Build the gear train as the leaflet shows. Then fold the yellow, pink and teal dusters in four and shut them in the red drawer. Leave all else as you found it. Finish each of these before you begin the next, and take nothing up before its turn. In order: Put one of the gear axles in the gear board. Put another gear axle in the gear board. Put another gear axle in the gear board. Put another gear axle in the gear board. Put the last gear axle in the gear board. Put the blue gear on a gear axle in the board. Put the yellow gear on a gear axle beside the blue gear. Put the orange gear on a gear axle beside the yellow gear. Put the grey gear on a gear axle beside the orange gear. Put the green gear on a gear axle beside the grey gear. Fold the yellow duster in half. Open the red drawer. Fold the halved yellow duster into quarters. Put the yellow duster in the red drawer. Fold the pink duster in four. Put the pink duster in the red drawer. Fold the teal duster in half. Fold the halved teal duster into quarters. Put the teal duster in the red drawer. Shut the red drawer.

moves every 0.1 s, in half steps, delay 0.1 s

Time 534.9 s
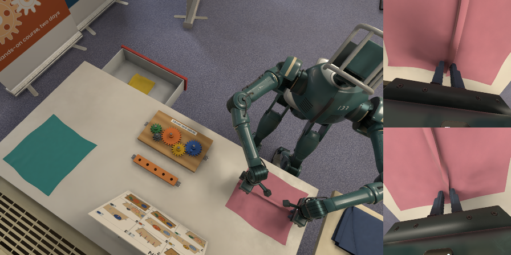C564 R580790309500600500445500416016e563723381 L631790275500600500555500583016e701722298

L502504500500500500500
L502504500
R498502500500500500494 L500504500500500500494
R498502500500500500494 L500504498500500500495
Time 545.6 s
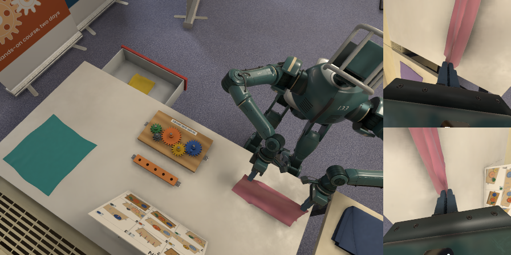C564 R580765310473585455456447427004e556707399 L634765279473585455544553573002e722704300

R511522517494502506500 L513522517492500503500
R511522517492502503500 L511522517492500503500
R509522517494500504500 L511522517494500504500
R509522519494500504500 L511522519494500504500
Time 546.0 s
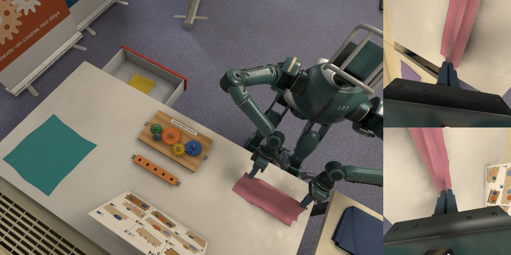C564 R582770314470582450458442430004e555709400 L636770282470582451542558570002e724705299

R511522519494500506500 L513522519494500504500
R511520517494500506500 L511520517494498504500
R511520517494500504500 L511520517494498504500e502502498
R509520517496500504500 L513520517494500504500
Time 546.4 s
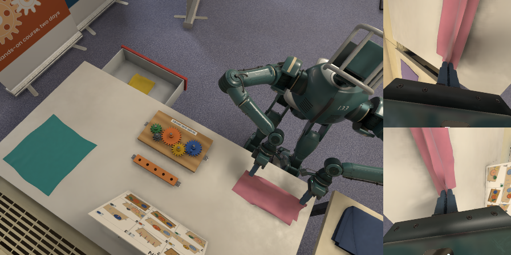C564 R585774318468578447460438433004e554711401 L638774286468578447540562567002e725707298

R511518519496500504500 L511518519
R511516517 L511518517498500502500
R511516517496500502500 L511516517496500502500
R511516517496500502500e500504498 L513516517496500502500
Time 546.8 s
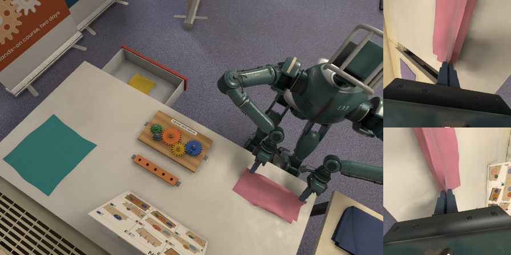C564 R587778322466576444461435435004e553713402 L640778290467576445539565565002e725708298

R511518519496500502500 L513516517496500502500
R511516517498500504500 L511518517496500502500
R511518519498500504500 L511518517496500502500
R511516517496500502500 L511516517496498502500
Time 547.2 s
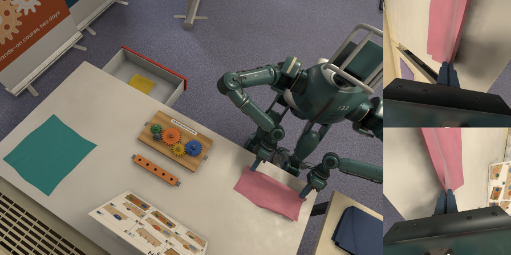C564 R589781325465574442463432436004e553715401 L643782294465574442538567563002e724710297

R509516517496502502500 L511516519496500502500
R509514515 L511514517496500502500
R507512513498500502500 L509512513498500502500
R505508510 L505508508498500502500
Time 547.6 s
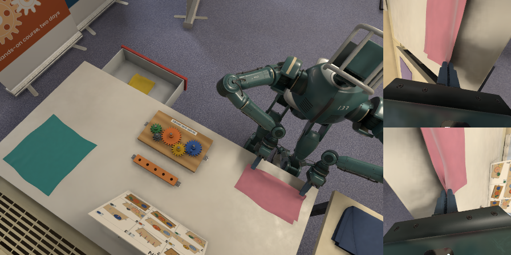C564 R591784329464572441463431438004e552717400 L645785297464572440537570561002e723713297

R503506508498500502500 L504506506
hold
R500502500
hold
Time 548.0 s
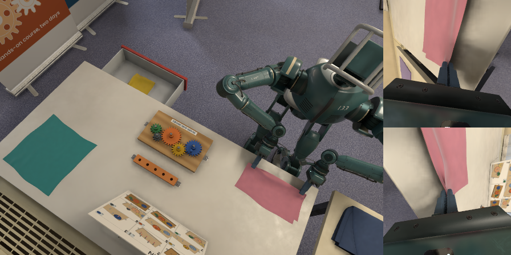C564 R592786330464571440463430439004e552719400 L645786298464571440537570561002e723714296

hold
hold
hold
R500498500
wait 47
R500500500500500500505 L500500500500500500510
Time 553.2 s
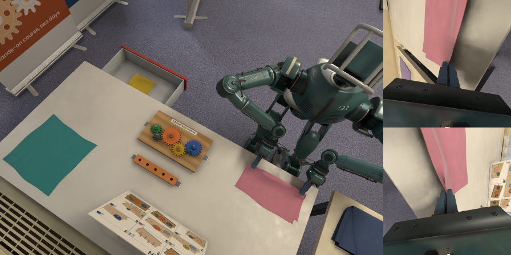C564 R592785330464571440463430439004e552718400 L645786298464571440537570561002e723714296

L500498500500500500506
R500498500500500500511 L500498500500500500511
R500496500 L500496500
R500496500500500500516 L500496500500500500510
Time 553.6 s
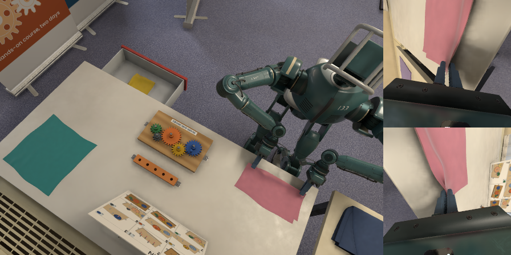C564 R592785330464571440463430439004e552718400 L645785298464571440537570561014e723714296

R500496502 L502496502
R502496506502500500515 L504496506500500500504
R505494510502500498500 L507494511502500498500e500486504
R509494515504500496500 L511494515504500498500
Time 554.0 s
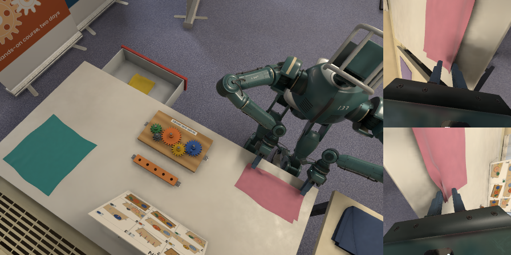C564 R592784331464572440463430439024e552718401 L646784299464571440537570561024e724714296

R510494521504500496500 L515494519506500496500
R512492523506500496504e502484506 L516490521506500496504
R512488523508500495500 L516486521508500495500
R512482523513500493500 L517480519513500491503
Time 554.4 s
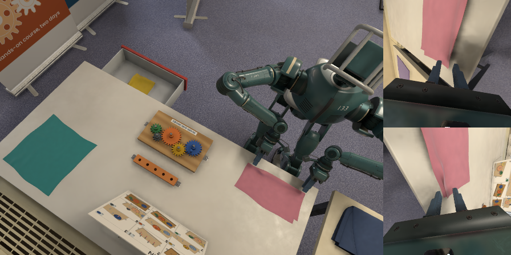C564 R594783335466575443462434436028e552716402 L649783303466575443539566564028e725711297

R510474521515500491500 L515472517517500489500
R509468519519498489506 L511468517521498488500
R511466517521496490500 L505466510521494490500
R511466513521492492500 L498466502521490492505
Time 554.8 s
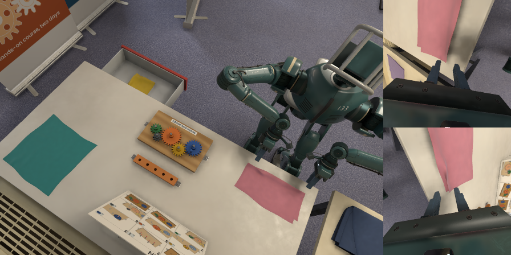C564 R596777339471583452458444428034e552711406 L652777307472584453542555572031e729706299

R510470505518484497500 L489470491520482496500
R510474499516478501505 L479476484520476500503
R510478495514472505500 L472480478518472501500
R511478493513470507503 L468480473516470503503e474490502
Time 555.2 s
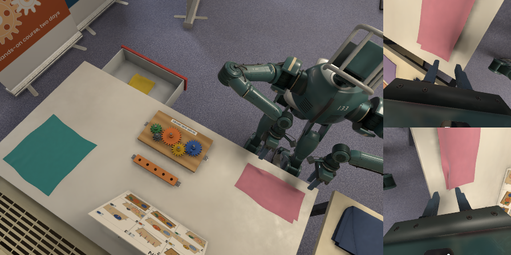C564 R598771340477589460467455417039e553707408 L649771305480591463532542585039e729703300

R511480491513468509500 L468480473516468503500
R511480491513468509503e511480491 L468480471516468503503
R511482491511468509500e511480493 L466482471518468503500
R511480491511468509503 L466482471516468503500
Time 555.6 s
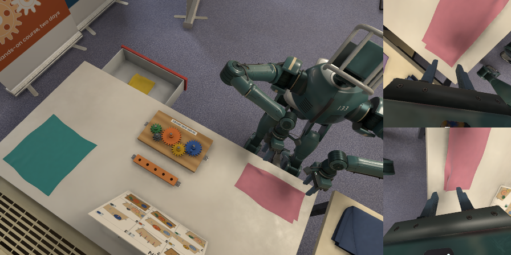C564 R601767339481591464490462408045e554704407 L642767299486594470511532594045e723702300

R511480491513466509500 L466480473516468503500
R513480491513466509500 L466480475516468503504
R513484489511468507500 L466484477516468503500
R513488485511468507500 L463488481514466503500
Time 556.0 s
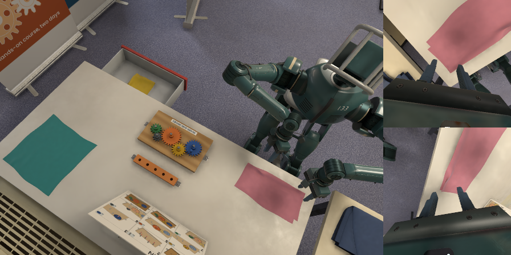C564 R603763337483593468515470406048e556701404 L635763293490597479487520597049e716702300

R516492481511466507500 L461492487512466503500
R520498477511466507503 L461498491510466501500
R522502474511468507500 L460502495510466499500
R524504470510468507500 L460506499510466499500
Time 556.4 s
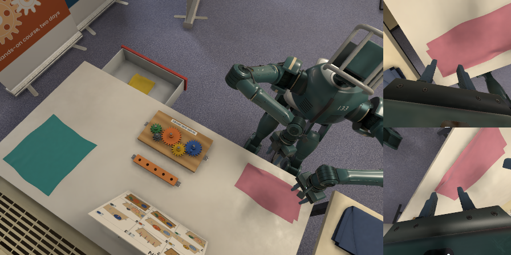C564 R607761332486595472539479410051e559700399 L627761290494599485463512592049e707703301

R525504468510466505500 L460506501508464501500
R522506470510466505500 L458506501508464501500
R522506470510466505500e523500466 L458508501510466499500
R522506470510466505500 L458508501510466499500
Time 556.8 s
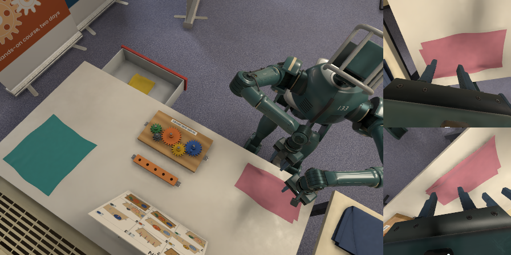C564 R612762326488596476561488421051e563701391 L618763290497600491440506580049e696705304

R524504470510466507500 L458506501508466499500
R522504472510468507500 L460506501508466499500
R520504473510472505500 L462504501508468501500
R518504477508474503500 L468504502506472500500
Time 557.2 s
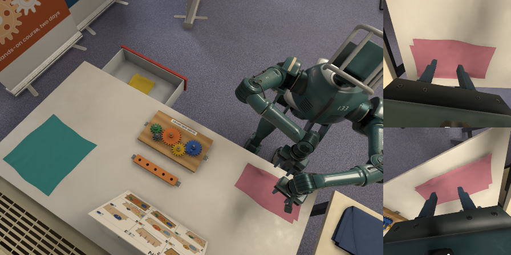C564 R617763320489597480578496438051e568702384 L610764290500600497422502563049e684708308

R513502483506482502500 L476502500504480500500
R507502490504488502500 L486502501502488500500
R504502494 L494502500
hold
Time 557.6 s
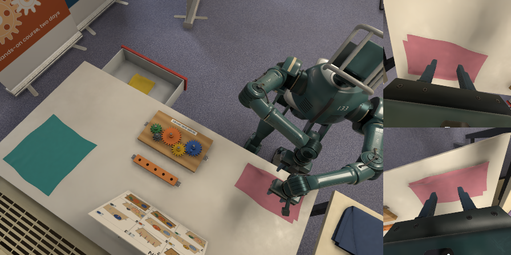C564 R619764317490598483585500448051e572703379 L605765291500600500415500552049e678711311

L498500500500500500500
hold
hold
R500504500 L502506500
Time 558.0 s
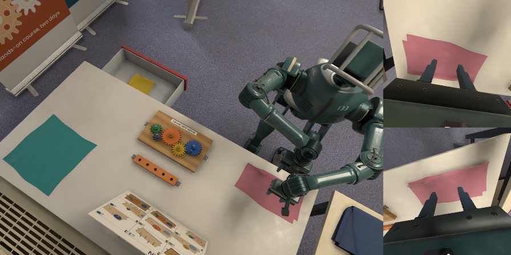C564 R619764317490598483585500448051e572703379 L605765291500600500415500552049e677711311

R498512498498500500500 L502512502
R498524498496498502500 L502524502502500500500
R496534496 L502534504502498500500
R496544496496498502500 L506544504
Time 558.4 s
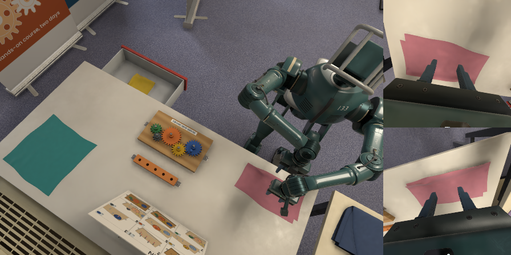C564 R619767316489598481586500449051e571704379 L605768291500600501415499552049e678712311

R496552494494498504500 L506550506502498498500
R496552494 L506552506
R498550496496498502500 L504548506502498500500
R498542496 L504544502
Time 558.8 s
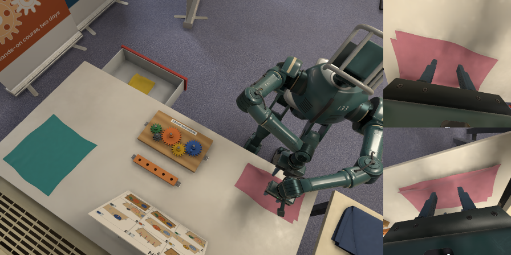C564 R618778315488597478586500449051e571709377 L606779292501600502414500551049e679717309

R498538498498500502500 L502538502
R498528498e502506494 L500528502
R500522500 L500520500
R500512500 L500514500
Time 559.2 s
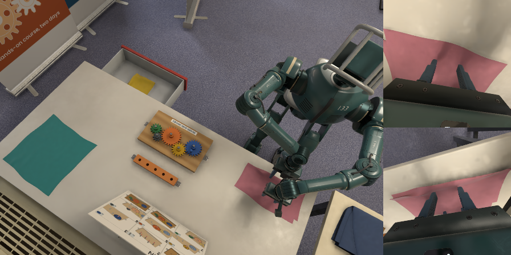C564 R618785315487596477586500450051e571712376 L607786293500600502414499550049e679720308

R500508500 L500510500
R500504500
hold
hold
